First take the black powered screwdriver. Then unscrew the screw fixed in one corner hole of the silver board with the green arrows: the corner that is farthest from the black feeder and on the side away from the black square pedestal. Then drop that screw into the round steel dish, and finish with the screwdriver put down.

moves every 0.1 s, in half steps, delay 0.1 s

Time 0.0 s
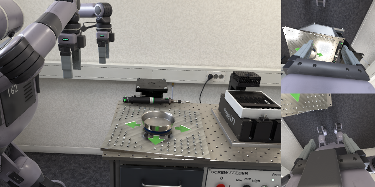C521 R443559445500600501498501400094e433533379 L458566521499600500502500600094e397519558

hold
L501500502
L502498511501498497500
L502496527501494495500
L501494546502490492500
L501494562501488490500e467510524
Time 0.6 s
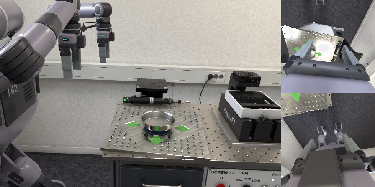C521 R443559445500600501498501400094e433533379 L459566524501600501500499600094e396519559

L500494576502486487500e459514529
L497496590503482485500e453520534
L494502601503480485500e450530541
L491510607503480485500e449540544
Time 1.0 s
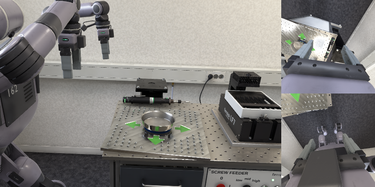C521 R443559445500600501498501400094e433533379 L458565541511599503488499599094e385524568

L487520609503480485500e447550545
L484530609501480486500e450560545
L486542599499484487500e458568543
L489556589498486489500e466578541
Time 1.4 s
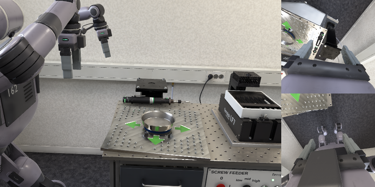C521 R443559445500600501498501400094e433533379 L456568561520598505476500597094e377533575

L497566574498490489500e474584536
L506572554499496491500e489586529
L518576536502500492500e502588524
L530574515502504492500e517586518
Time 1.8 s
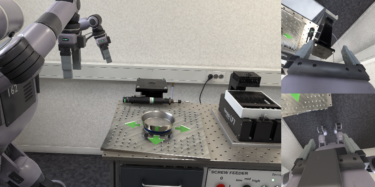C521 R443559445500600501498501400094e433533379 L456583577529596504470505595094e372555584

L542570496502508492500e530582512
L551560480504514491500
Re501500502 L558550464507516492500e548566500
L559538454510518490500e554556494
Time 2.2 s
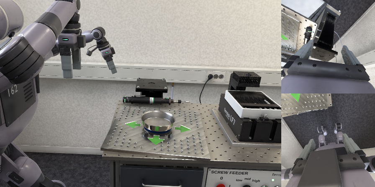C521 R443559445500600501498501400094e433533379 L465597576535594504477504597094e380570585

L566524443512520489500e559544491
L563518441512520489500e559534486
L556504445512518489500e552524486
L549500449510518490500e545520486
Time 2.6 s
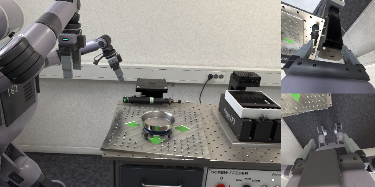C521 R443559445500600501498501400094e433533379 L476602566542591506489499599094e389577583

L541496455510516490500e539510487
L533494462509512492500e529506490
L524492470506508494500e523504491
L514494480504506495500e513502495
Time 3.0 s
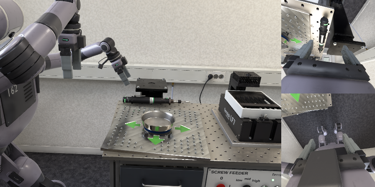C521 R443559445500600501498501400094e433533379 L485601556548587508500491600094e398580580

Le505502497
L502500499
hold
hold
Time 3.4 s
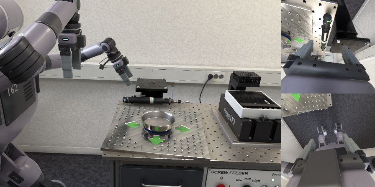C521 R443559445500600501498501400094e433532378 L487600554550586508503489599094e400580579

L502502499500500500460
L512512497499500503460
L527526494500498507460
L543540491502498511474
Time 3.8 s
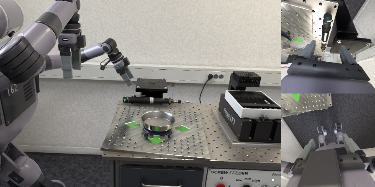C521 R443559445500600501498501400094e433532378 L490603553548587508502490599053e403582578

L554550489500500512500
L557554487500500512500
L558554489500500512500
L551554491501498509500
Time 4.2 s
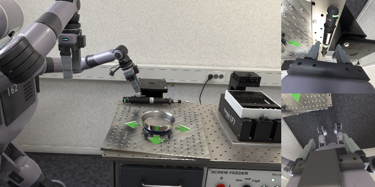C521 R443559445500600501498501400094e433532378 L500612551541591508503490599053e412586572

L540552497501498506500
L532548503e518510483
L525544507e513504490
L518542508500500500500e507510492
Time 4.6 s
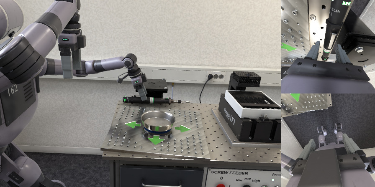C521 R443559445500600501498501400094e433533378 L508623551537592509503490599053e420589565

L516538507
L509526504
hold
hold
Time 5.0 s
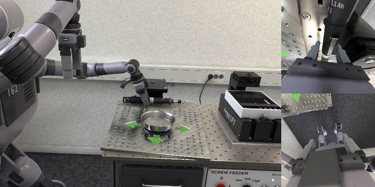C521 R443559445500600501498501400094e433533379 L511629552537592508503490599053e421591564

L500500500500500500460
L500500500500500500460
L500500500500500500460
hold
L500500500500500500460
L500500500500500500490
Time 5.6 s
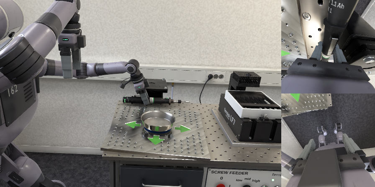C521 R443559445500600501498501400094e433533379 L511629552537592508503490599036e421591564

L500500500500500500490
L500500500500500500490
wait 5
L500488500
L499474498
L492442493493498504500
L481414488486496508500
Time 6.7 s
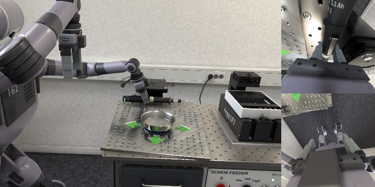C521 R444559445500600501498501400094e433533379 L511627552536593508503490599036e421590564

L473400481478492510500
L468406472474488511500
L468420465472482507500
L468432461470478504500
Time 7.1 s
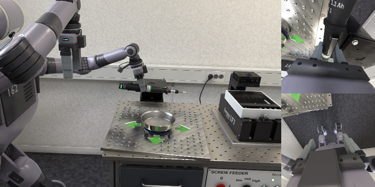C521 R443559445500600501498501400094e433533379 L504607546528596494494509599036e424583563

L470442460469476502500
L470448460468474500500
L472454460469474499500e483502515
L472456460469474499500e481502516
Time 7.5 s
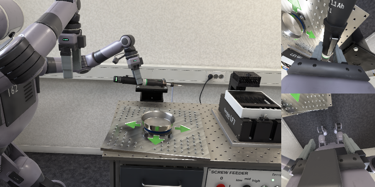C521 R443559445500600501498501400094e433533379 L498597538529593478475529592036e421583566

L472454460469474499500e483500515
L472454460470474501500
L473456458471476503500
L475456457470476504500
